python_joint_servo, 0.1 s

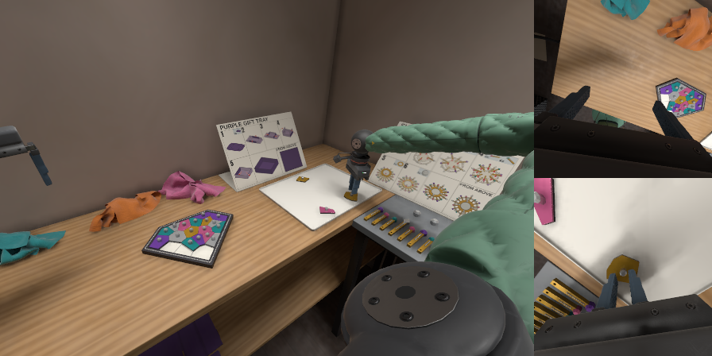R joints 54 111 -74 98 -80 70 -61, 402 -910 43, 0 0 -100, 74 -68 0, 20. L joints 105 25 -89 92 -77 96 -112, 788 -9 295, 0 0 -100, 0 -100 0, 110. Torso joints 547. Base. Camera 120 -73 552, 59 -64 -49, -74 -68 0
right.servo_j([0.938, 1.941, -1.297, 1.705, -1.391, 1.219, -1.064])
right.gripper.move(0.020)
left.servo_j([1.825, 0.442, -1.557, 1.609, -1.339, 1.679, -1.960])
left.gripper.move(0.110)
torso.move(0.547)
base.move(0.000, 0.000, 0.000)

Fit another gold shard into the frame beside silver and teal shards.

right.servo_j([0.935, 1.937, -1.304, 1.702, -1.392, 1.209, -1.063])
